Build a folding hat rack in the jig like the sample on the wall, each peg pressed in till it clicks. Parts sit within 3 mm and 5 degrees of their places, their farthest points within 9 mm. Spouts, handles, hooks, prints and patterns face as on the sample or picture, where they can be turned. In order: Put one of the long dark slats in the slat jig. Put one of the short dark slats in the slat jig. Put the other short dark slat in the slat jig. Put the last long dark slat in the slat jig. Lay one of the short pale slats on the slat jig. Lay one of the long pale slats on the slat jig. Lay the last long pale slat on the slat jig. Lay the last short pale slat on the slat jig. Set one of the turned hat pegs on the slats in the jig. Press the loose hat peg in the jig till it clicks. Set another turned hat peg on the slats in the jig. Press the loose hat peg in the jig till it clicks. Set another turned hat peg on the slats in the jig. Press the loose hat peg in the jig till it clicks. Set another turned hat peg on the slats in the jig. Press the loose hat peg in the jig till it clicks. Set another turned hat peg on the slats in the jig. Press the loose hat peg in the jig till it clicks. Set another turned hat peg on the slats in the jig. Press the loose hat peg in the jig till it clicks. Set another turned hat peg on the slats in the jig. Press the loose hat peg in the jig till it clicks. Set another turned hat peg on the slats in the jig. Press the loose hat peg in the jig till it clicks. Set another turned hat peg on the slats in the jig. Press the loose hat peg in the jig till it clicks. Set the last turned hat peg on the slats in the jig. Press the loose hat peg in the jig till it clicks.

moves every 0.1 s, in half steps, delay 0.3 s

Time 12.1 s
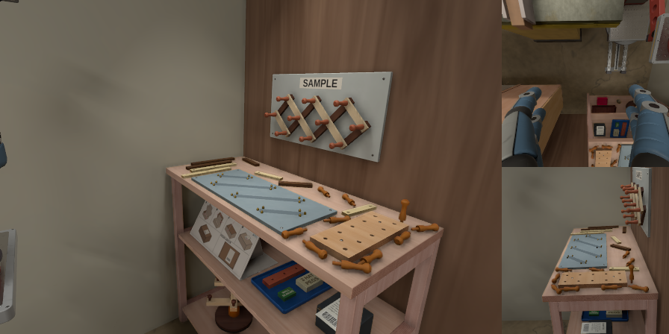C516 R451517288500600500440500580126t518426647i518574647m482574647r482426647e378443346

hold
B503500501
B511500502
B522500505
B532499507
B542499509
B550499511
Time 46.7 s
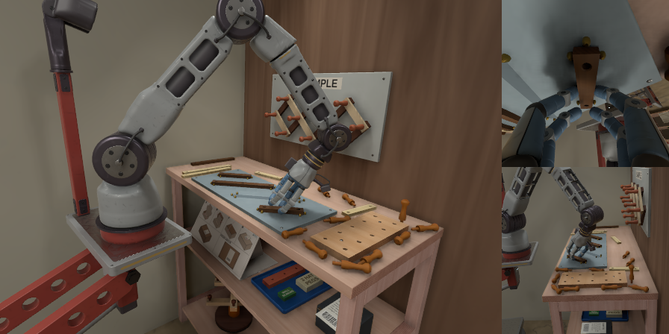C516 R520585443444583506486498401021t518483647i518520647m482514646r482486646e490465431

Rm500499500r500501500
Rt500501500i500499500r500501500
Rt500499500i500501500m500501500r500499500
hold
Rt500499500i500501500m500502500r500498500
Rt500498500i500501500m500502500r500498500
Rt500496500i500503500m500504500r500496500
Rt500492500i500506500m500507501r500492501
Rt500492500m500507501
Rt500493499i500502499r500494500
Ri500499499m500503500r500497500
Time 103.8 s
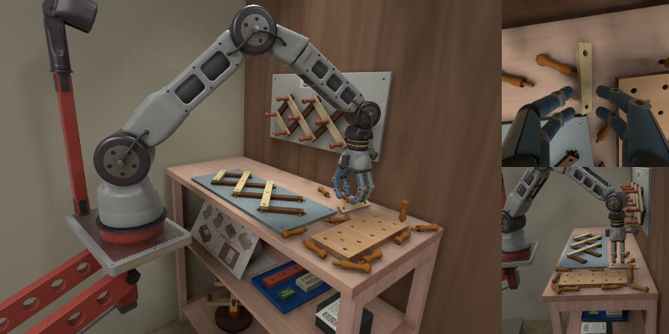C516 R577582453500600500550500414032t518476646i518524646m482524646r482476646e497472437

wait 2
R500508500
R500518500
R500528500
R502530500
R503526495
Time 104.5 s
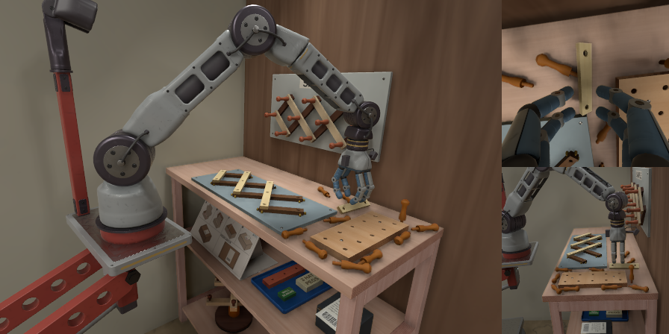C516 R577583453500600500551500414032t518476646i518524646m482524646r482476646e497472437

R506518489
R510508484
R511502482
R510500484
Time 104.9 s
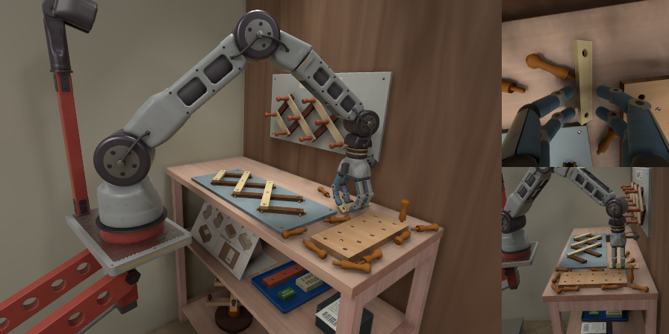C516 R578589452500600500551500414032t518476646i518524646m482524646r482476646e500476437

R507500491
R502502498
R498504502500500502500
R495506507502500502500
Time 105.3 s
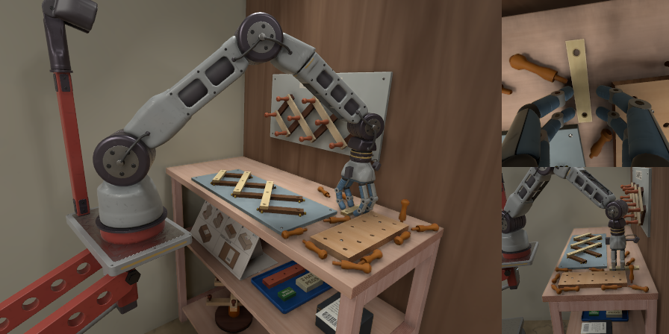C516 R580590449500600500551500414032t518475646i518524646m482524646r482476646e501477436

R493506507504500501500
R495504505i500501501m500501501r500500501
R498502502
hold
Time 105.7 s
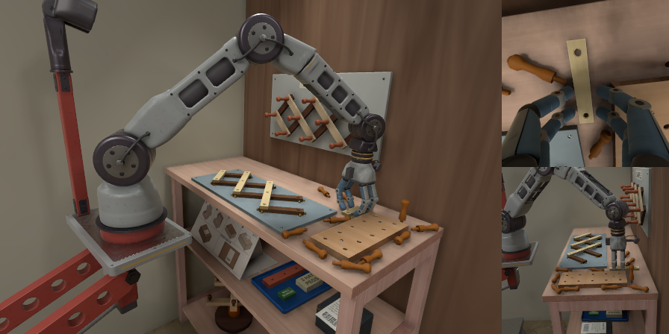C516 R579591450499600501551501414032t518475646i518524646m482524646r482476646e502477436

hold
hold
R500504500t500503500i500496500m500496500r500504500
Rt500504500i500495500m500495500r500506500
Rt500504500i500494500m500495500
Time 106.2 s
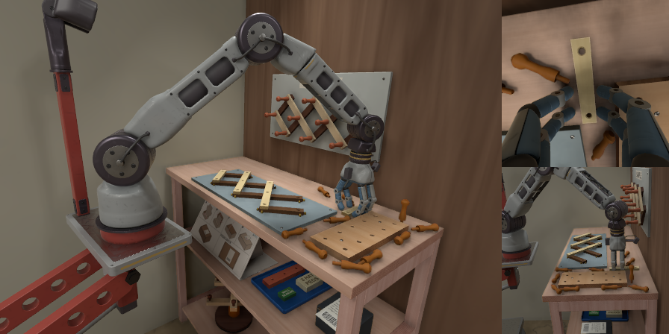C516 R579591450499600502551502414033t518475646i518525647m482525647r482476647e501477436

Rt500504500i500495500m500495500r500504500
Rt500504499i500493498m500493498r500507498
Rt500515494i500478491m500477491r500523490
R500504502500498502500t500525488i500465481m500464481r500536480
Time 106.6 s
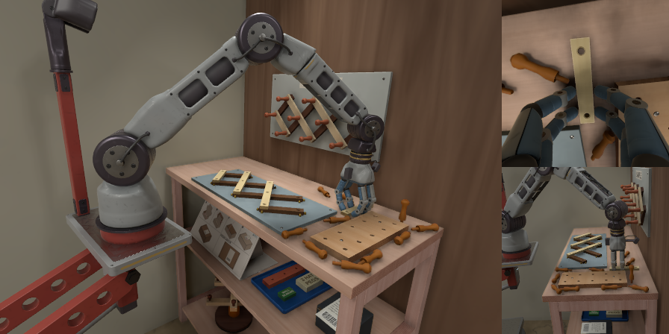C516 R579591450499600502551502414025t518480646i518520647m482521647r482481647e502477436

Rt500526488i500464480m500464480r500537479
R500498500t500523489i500467482m500466482r500534481
R498490500t500521490i500469484m500468484r500532483
R498478500t500520491i500471485m500470485r500530484
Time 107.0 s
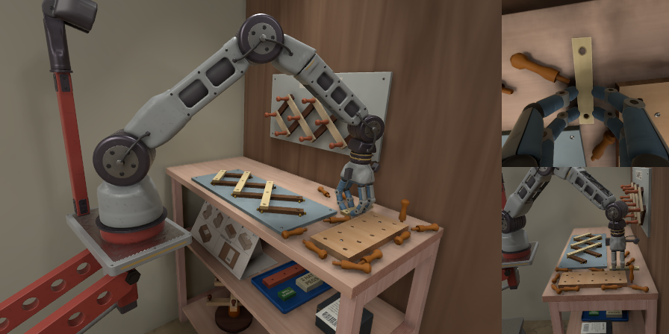C516 R579591450498600502552502414017t518483645i518517645m482518646r482484646e502477436

R494470499500496500500t500519491i500472486m500471486r500529485
R477468498500486500500t500518492i500473487m500472487r500528486
R457468495500474500500m500473487
R430474491500458500500r500527486
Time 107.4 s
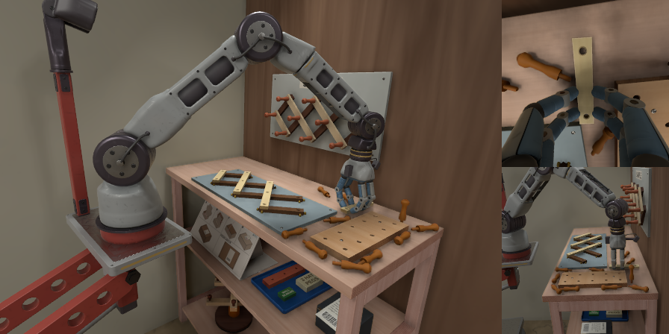C516 R578587450498600502552503415018t518483645i518517646m482518646r482484646e500475436

R407482488500446500500
R395486488500438500500t500517493i500474488m500473488r500527487
R391490487500434500500
R397494488500438500500m500474488
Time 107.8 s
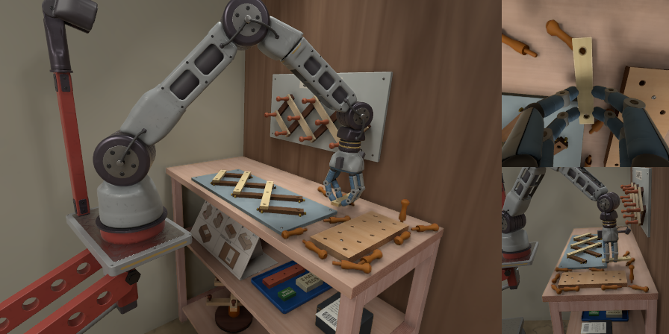C516 R566582449498600501571502430018t518483645i518517646m482518646r482484646e493468435

R411498490500448502500i500475488r500526487
R436502492500462502500
R461504494500476502500
R481504497498488502500t500516493i500476489m500475489r500525488
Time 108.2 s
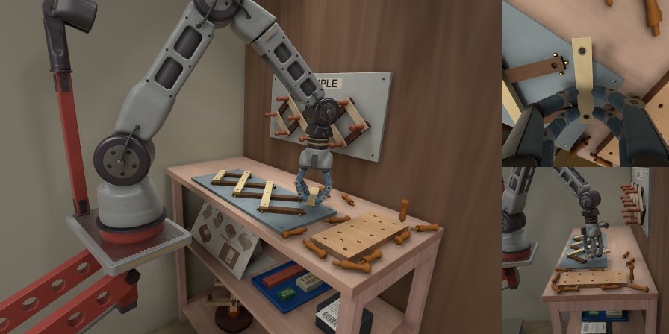C516 R541580447498600501596502473018t518483646i518517646m482518646r482484646e475454433

hold
hold
hold
hold
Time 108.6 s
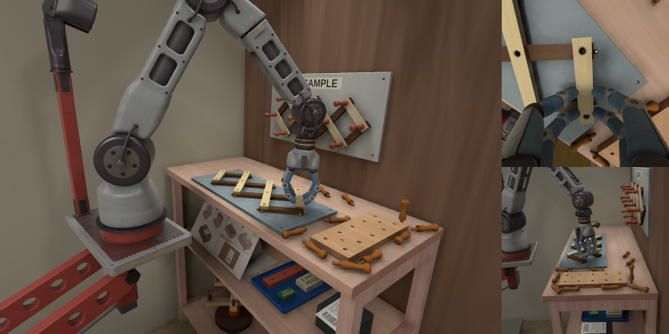C516 R536581446497600500599503485018t518483646i518517646m482518646r482484646e472453432

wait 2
R500506500500502500500
R498510500500504498500
R498514500500504498500
R500516502500504498500
R500514502
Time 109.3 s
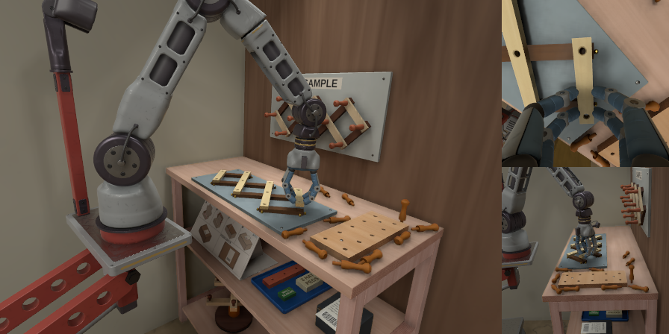C516 R536582446497600500599503484018t518483646i518517646m482518646r482484646e472453433

R500508500
R500504500
R500502500
hold
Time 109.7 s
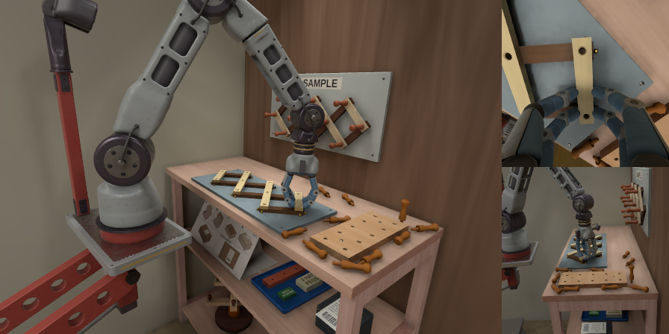C516 R536585446498600500598502481018t518483646i518517646m482518646r482484646e474454433

hold
Rt500509497i500487495m500487495r500513495
Rt500501500i500499500m500499500r500501500
Rt500499500i500501500m500501500r500499500
hold
Rt500499500i500500499m500500499
Ri500501500m500501500r500499500
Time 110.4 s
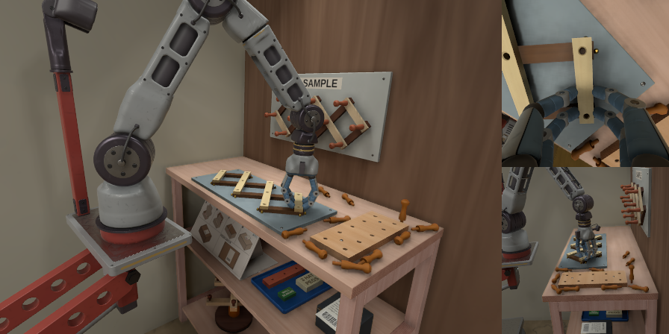C516 R536585446498600500598502481023t518480646i518519646m482520646r482482646e474454433

Rt500496500i500503500m500503500r500497500
Ri500503500m500503500r500496500
Rt500498500m500502500r500498500
Ri500501500
Rt500501500
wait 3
R500498500
R500496500
R502488500t500499500i500501500r500498500
R504482499t500498500i500502500m500501500r500497500
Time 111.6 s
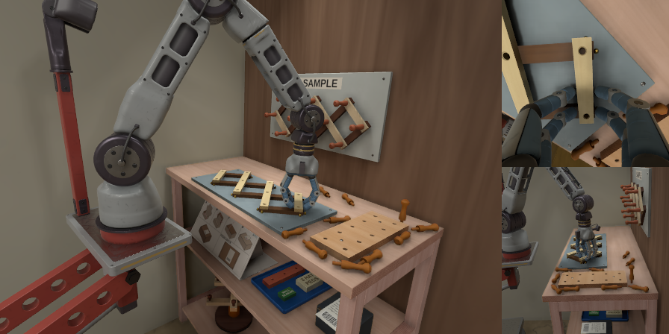C516 R536585446498600500598502481028t518478646i518522646m482523646r482479646e474454433

R517476495
R537472490
R562472484498498500500
R585474476496498501500i500501500
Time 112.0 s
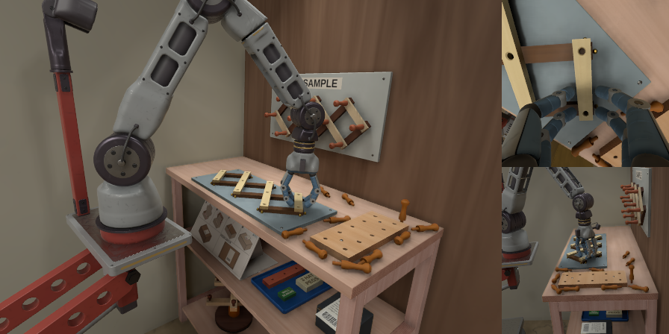C516 R536583446498600500598502481029t518477646i518523646m482523646r482477646e473453433

R603476471i500501501
R611474470496498499500t500499501
R615474470496498499500
R615476472496498499500
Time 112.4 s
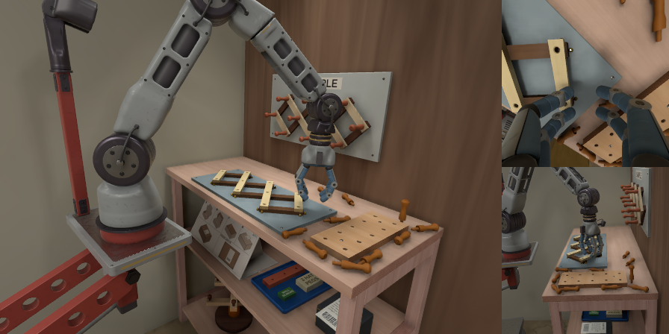C516 R552576442498600498598502482032t518476646i518524646m482524646r482476646e481458431

R617476469496498499500
R615474470496500499500
R611478470496500499500
R601484476496498499500
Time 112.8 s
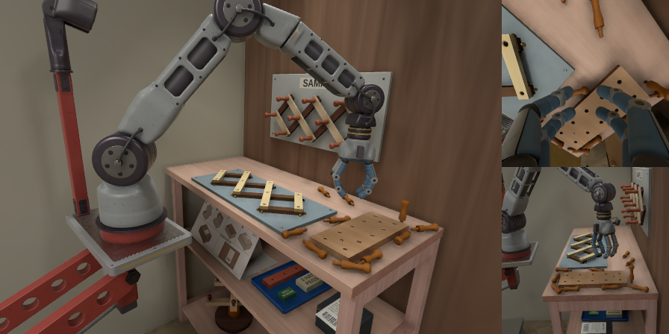C516 R577570434498600495599501484034t518475647i518525647m482524646r482476646e495469429

R584494479496498499500
R560506484
R537514490
R516518497
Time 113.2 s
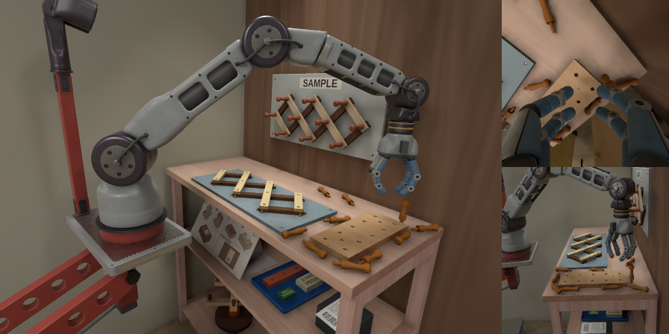C516 R599566428497600492599501484034t518475647i518525647m482524646r482476646e510486427

R504514499
hold
R500502500
hold
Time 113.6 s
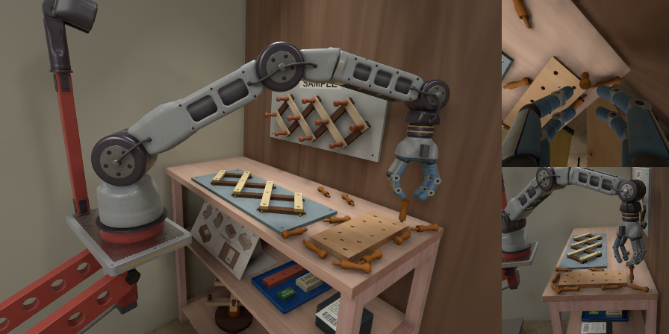C516 R606569426498600492599501484034t518475647i518525647m482524646r482476646e514493427

hold
hold
R500506500t500502499i500498499r500501500
R500514500t500506498i500492498m500494499r500507498
R500524500t500502500i500498500m500500501r500501500
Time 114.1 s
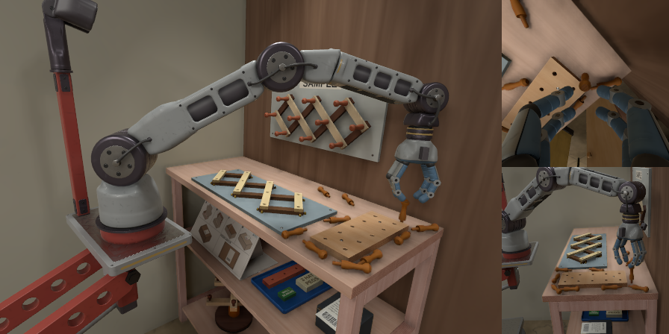C516 R606570426498600491599500484034t518475647i518525647m482524646r482476646e514492427

R500528500t500503499i500496499m500496499r500504499
R500528500t500498501i500503501m500502501r500497501
R498526500r500498501
R498526500
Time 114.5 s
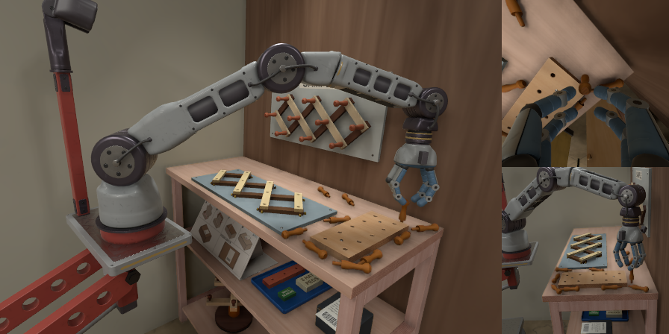C516 R606574426498600491599500484026t518479646i518521646m482522646r482479646e515494427

R500524500
R500518500
R500512500
hold
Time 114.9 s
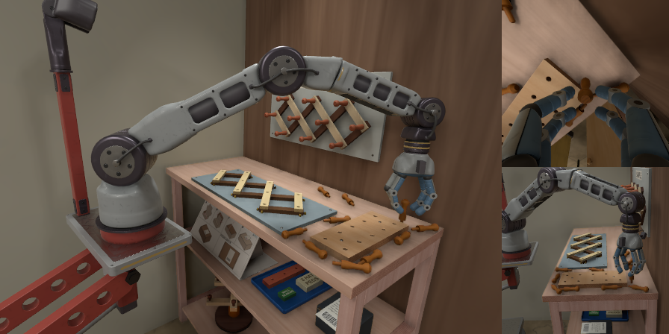C516 R606580426498600491599500484029t518477647i518523647m482523647r482477647e515495427

hold
hold
R500502500t500504500i500497500m500496500r500504500
Rt500505500i500495500m500495500r500505500
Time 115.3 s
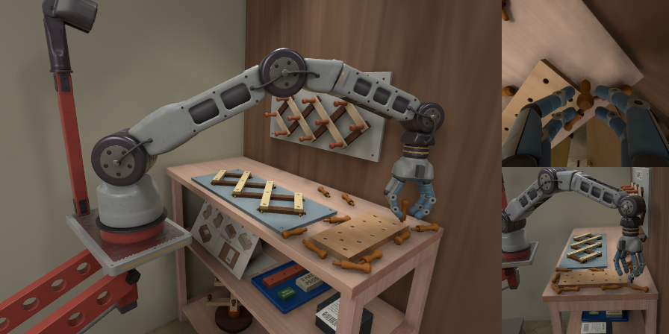C516 R606581426498600491599500484030t518477647i518523647m482523647r482477647e516495427

Rt500505500i500495500m500495500r500505500
Rt500505500i500495500m500495500r500505500
Rt500505500i500495500m500495500r500505500
Rt500505500i500495500m500495500r500505500
Rt500505500i500495500m500494500r500505500
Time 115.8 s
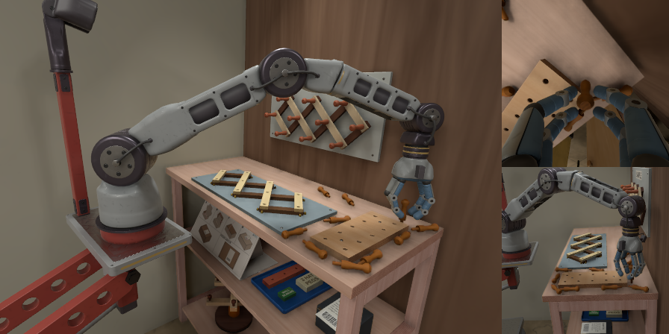C516 R606582426498600491599500484020t518482647i518519647m482518647r482482647e516495427

Ri500495500r500505500
R500500500500498500500t500505498i500493497m500493497r500507497
Rt500509495i500485493m500487493r500513493
R500496500t500512494i500482491m500484492r500515492
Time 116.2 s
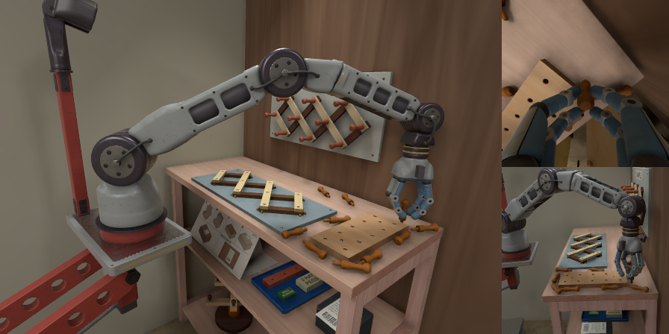C516 R606582426498600491599500484010t518488647i518514647m482512647r482488647e516495427

R500488500t500512494
R500476500t500514494i500481492m500487494r500513494
R494468503
R478466514498502498500
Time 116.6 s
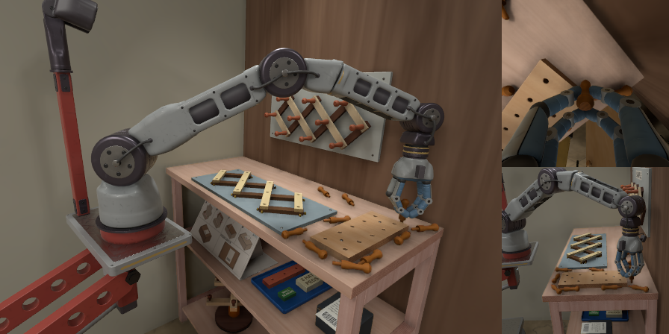C516 R606581426498600491599500485007t518489646i518512646m482505644r482494643e515495427

R457468525497504496500
R431470539497506494500
R409476549495506495500
R394482561495506493500
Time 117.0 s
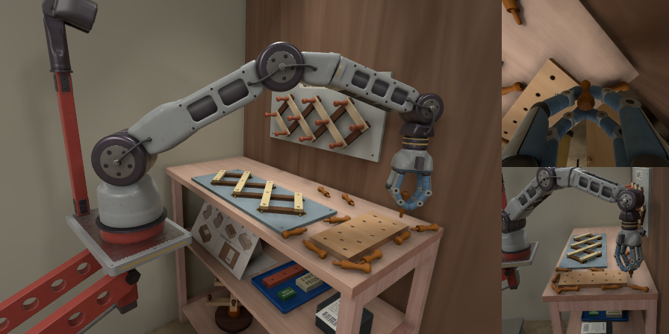C516 R603574428499600490599499484007t518490646i518512646m482505644r482494644e510487429

R387486565495508493500
R383484565495508493500
R385484565497508492500
R385484569497506494500
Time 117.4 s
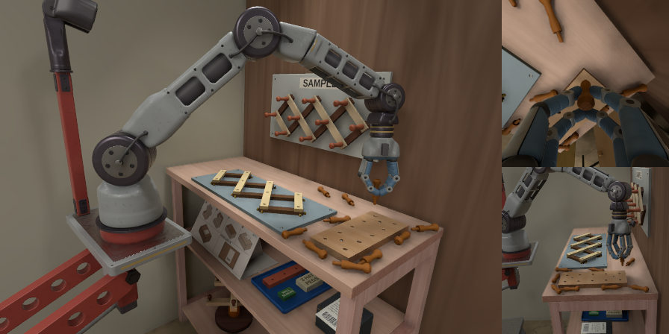C516 R583570440504599487598493480007t518490646i518512646m482505644r482494644e493467435

R388486571
R390484574498498502500
R395484577499496504500
R395484579501494504500
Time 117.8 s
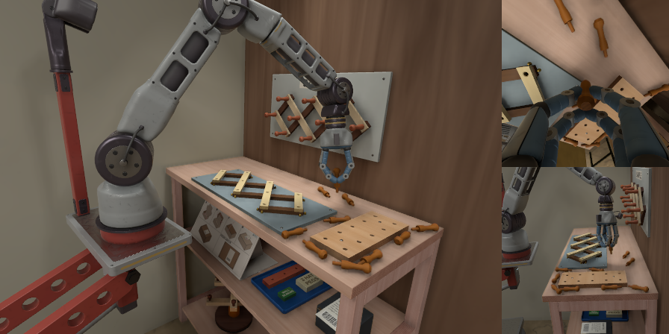C516 R561567453509598484596487476007t518490646i518512646m482505644r482494644e478457439

R395484579501492506500
R396482581501492506500
R397486581501492508500
R397488581503494508500
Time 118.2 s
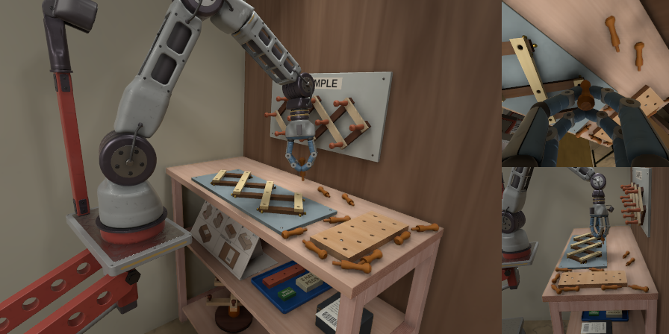C516 R535563472508598483597488479007t518490646i518512646m482505644r482494644e460449444

R396492581503496508500
R393496580505498505500
R395500579505500505500
R395500579505500507500
